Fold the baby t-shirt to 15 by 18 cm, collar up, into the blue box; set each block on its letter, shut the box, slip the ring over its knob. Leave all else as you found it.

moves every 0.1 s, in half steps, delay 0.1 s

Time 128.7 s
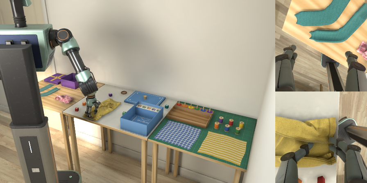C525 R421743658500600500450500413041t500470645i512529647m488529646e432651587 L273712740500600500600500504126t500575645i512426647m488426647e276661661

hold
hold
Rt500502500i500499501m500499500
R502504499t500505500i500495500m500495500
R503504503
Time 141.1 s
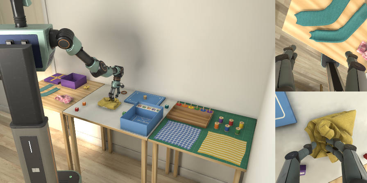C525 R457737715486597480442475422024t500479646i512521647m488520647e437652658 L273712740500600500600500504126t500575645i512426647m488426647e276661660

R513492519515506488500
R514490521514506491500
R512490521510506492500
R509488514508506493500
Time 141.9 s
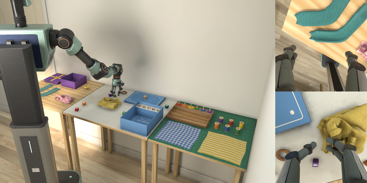C525 R461733722496600495433494426024t500479646i512521647m488520647e440653652 L273712740500600500600500504126t500575645i512426647m488426647e276661660

R495472493505510496500
R495470491505508496500
R492468490505508496500
R492474490504508499500
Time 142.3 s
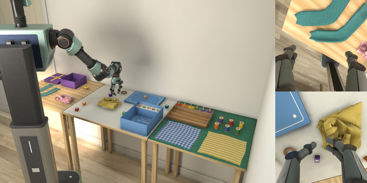C525 R461727720499600499428498430024t500479646i512521647m488520647e443653646 L273712740500600500600500504126t500575645i512426647m488426647e276661660

R495480491502506499500
R495486493
hold
hold
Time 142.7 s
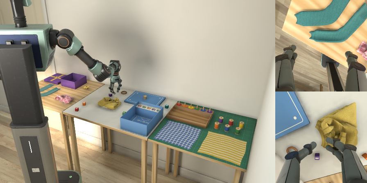C525 R460724719500600500426500433024t500479646i512521647m488520647e445652642 L273712740500600500600500504126t500575645i512426647m488426647e276661660

R499498498
Rt500497500i500503500m500504500
R499496496502504499500t500488500i500511500m500512500
R496496495502508499500t500480500i500519500m500520500
R495494491500512500500t500475500i500525500m500525500
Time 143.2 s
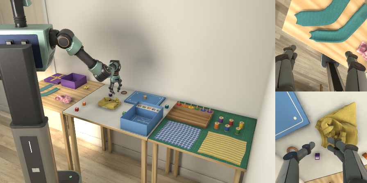C525 R460724719500600500425500434038t500472646i512527647m488527647e446652642 L273712740500600500600500504126t500575645i512426647m488426647e276661660

R492492488500514500500t500474499i500527499m500527499
R491492486500520500500t500480499i500520499m500520499
R488492485500522500500i500512499
R488492483500526500500
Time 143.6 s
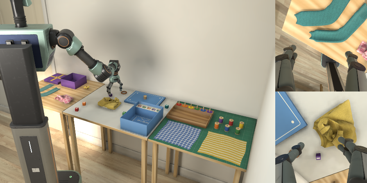C525 R458723717500600500418500443094t500443645i512555647m488555647e447652639 L273712740500600500600500504126t500575645i512426647m488426647e276661660

R487492481500526500500t500499500
R488494483500526500500
R488494483500526500500
R488494483500528500500
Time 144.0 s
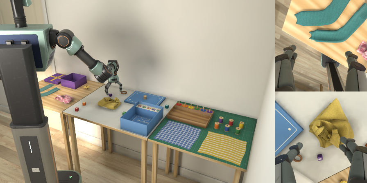C525 R456722714500600500409500459099t500441645i512558647m488558646e448651636 L273712740500600500600500504126t500575645i512426647m488426647e276661660

R490496482500526500500
R488496483500526500500
R488498483500526500500
R488496485500526500500
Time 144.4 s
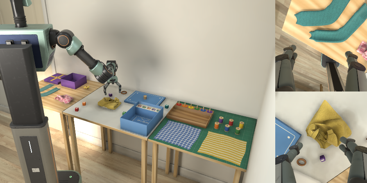C525 R454722711500600500403500478100t500441645i512558647m488558646e449651632 L273712740500600500600500504126t500575645i512426647m488426647e276661660

R488498483500526500500
R488496483500526500500
R490498482500526500500
R490498484500528500500
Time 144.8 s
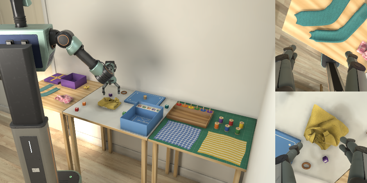C525 R452722708500600500400500496100t500441645i512558647m488558646e450650629 L273712740500600500600500504126t500575645i512426647m488426647e276661660

R488500485500528500500
R488502483500526500500
R488504483500526500500
R488504485500526500500
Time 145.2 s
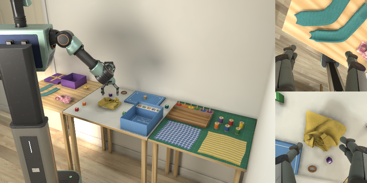C525 R450722705500600500401500516100t500441645i512558647m488558646e451650627 L273712740500600500600500504126t500575645i512426647m488426647e276661660

R488504485500526500500
R490506484500526500500
R490508484500526500500
R488508485500526500500
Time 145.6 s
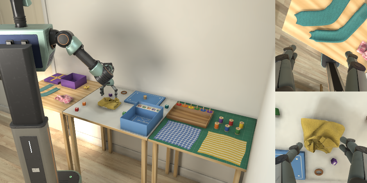C525 R448724702500600500406500534100t500441645i512558647m488558646e451650624 L273712740500600500600500504126t500575645i512426647m488426647e276661660

R488506485500524500500
R492506488500520500500
R494506489500518500500
R495504491500514500500
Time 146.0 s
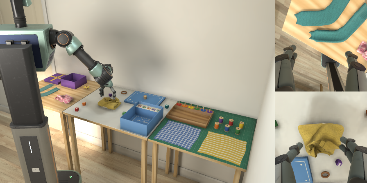C525 R446725700500600500412500547100t500441645i512558647m488558646e450650622 L273712740500600500600500504126t500575645i512426647m488426647e276661660

R495502491500510500500
R496500495
hold
hold
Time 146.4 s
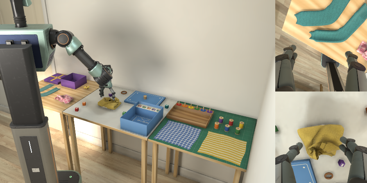C525 R445726699500600500416500554100t500441645i512558647m488558646e449651621 L273712740500600500600500504126t500575645i512426647m488426647e276661660

hold
R499500498
R499506498
R497510499
R497510499
R497508499
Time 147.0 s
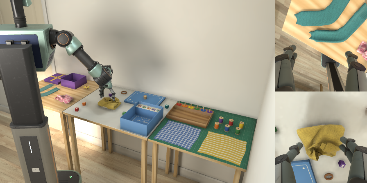C525 R445728699500600500416500554100t500441645i512558647m488558646e448652621 L273712740500600500600500504126t500575645i512426647m488426647e276661660

R499510496
R499510496
R499510496
R499510498
